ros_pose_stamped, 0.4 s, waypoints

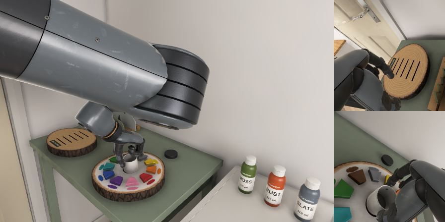R 451 66 69, 8 3 -100, 99 9 8, 27, tips 16 16 124, 26 74 125, 6 45 64, -13 42 57. L 443 347 174, 0 0 -100, 94 -35 0, 24, tips 16 -19 123, 26 -74 125, 6 -44 75, -13 -40 66. Camera 204 -500 453, 53 78 -33, 83 -55 3
right_pose: {position: {x: 0.4514, y: 0.0656, z: 0.0687}, orientation: {x: 0.673, y: 0.738, z: 0.039, w: 0.018}}
right_gripper: {position: 0.0272}
right_thumb: {thumb_x: 0.0165, thumb_y: 0.0159, thumb_z: 0.1237}
right_index: {index_x: 0.0260, index_y: 0.0741, index_z: 0.1250}
right_middle: {middle_x: 0.0056, middle_y: 0.0452, middle_z: 0.0636}
right_ring: {ring_x: -0.0135, ring_y: 0.0418, ring_z: 0.0567}
left_pose: {position: {x: 0.4434, y: 0.3470, z: 0.1745}, orientation: {x: -0.820, y: -0.572, z: 0.001, w: 0.001}}
left_gripper: {position: 0.0237}
left_thumb: {thumb_x: 0.0163, thumb_y: -0.0188, thumb_z: 0.1234}
left_index: {index_x: 0.0260, index_y: -0.0743, index_z: 0.1249}
left_middle: {middle_x: 0.0056, middle_y: -0.0436, middle_z: 0.0748}
left_ring: {ring_x: -0.0131, ring_y: -0.0402, ring_z: 0.0663}

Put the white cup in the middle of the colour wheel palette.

right_pose: {position: {x: 0.4498, y: 0.0649, z: 0.0657}, orientation: {x: 0.674, y: 0.739, z: 0.014, w: 0.001}}
right_gripper: {position: 0.0117}
right_thumb: {thumb_x: 0.0182, thumb_y: 0.0284, thumb_z: 0.1225}
right_index: {index_x: 0.0250, index_y: 0.0621, index_z: 0.1228}
right_middle: {middle_x: 0.0056, middle_y: 0.0453, middle_z: 0.0636}
right_ring: {ring_x: -0.0132, ring_y: 0.0411, ring_z: 0.0575}
left_pose: {position: {x: 0.4434, y: 0.3471, z: 0.1748}, orientation: {x: -0.820, y: -0.572, z: 0.001, w: 0.001}}
left_gripper: {position: 0.0242}
left_thumb: {thumb_x: 0.0163, thumb_y: -0.0189, thumb_z: 0.1234}
left_index: {index_x: 0.0256, index_y: -0.0736, index_z: 0.1248}
left_middle: {middle_x: 0.0056, middle_y: -0.0435, middle_z: 0.0748}
left_ring: {ring_x: -0.0133, ring_y: -0.0402, ring_z: 0.0664}
